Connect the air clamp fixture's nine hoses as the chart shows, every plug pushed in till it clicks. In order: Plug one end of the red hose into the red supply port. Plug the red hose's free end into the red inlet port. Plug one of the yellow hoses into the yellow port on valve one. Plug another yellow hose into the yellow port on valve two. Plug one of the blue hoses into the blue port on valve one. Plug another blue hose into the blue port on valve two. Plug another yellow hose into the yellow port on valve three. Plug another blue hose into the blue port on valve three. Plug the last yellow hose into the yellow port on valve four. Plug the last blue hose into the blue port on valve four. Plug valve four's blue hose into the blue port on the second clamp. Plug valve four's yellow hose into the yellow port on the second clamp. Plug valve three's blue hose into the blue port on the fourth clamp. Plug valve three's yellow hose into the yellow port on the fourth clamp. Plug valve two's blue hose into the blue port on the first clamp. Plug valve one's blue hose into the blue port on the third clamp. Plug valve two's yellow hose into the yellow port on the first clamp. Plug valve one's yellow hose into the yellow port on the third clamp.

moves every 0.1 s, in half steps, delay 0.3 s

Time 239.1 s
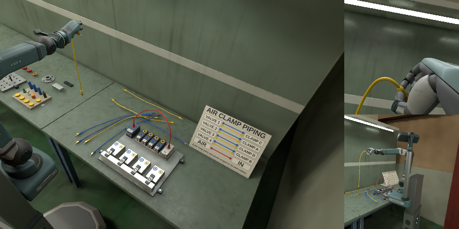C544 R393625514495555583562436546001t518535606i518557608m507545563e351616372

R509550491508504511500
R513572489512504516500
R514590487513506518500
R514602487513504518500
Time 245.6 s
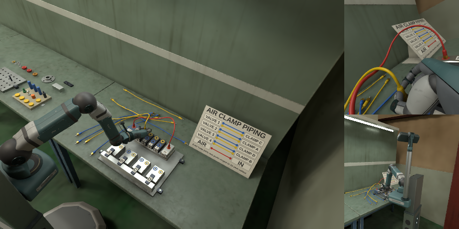C544 R481769488523544587597490480002t519534606i519557607m507545562e418668430

hold
Rt499507497i501493497m500500501
R501508498503500495500t500514493i503488492m500499502
R499510497506500490500t501521488i504482488
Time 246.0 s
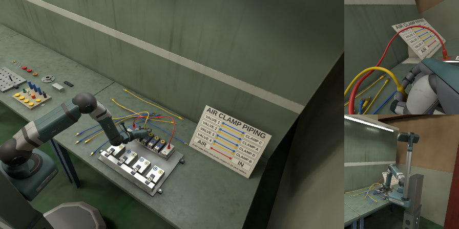C544 R481769488523544587597490480002t519534607i519557607m507545562e418668430

R497514496502498488500
R498518499499498486500i504482488m500500499
R498522499498498487500i504481487m500501499
R499522497497498489500
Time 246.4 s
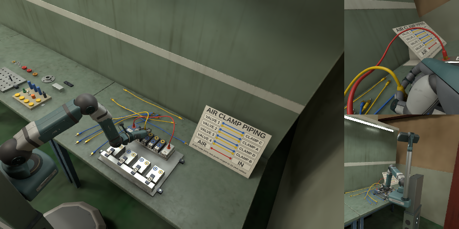C544 R481769488525540588597485479000t520536606i519557607m507544564e419671431

R501526498t499519488i504482488
R500528500498500499500
R500528500
hold
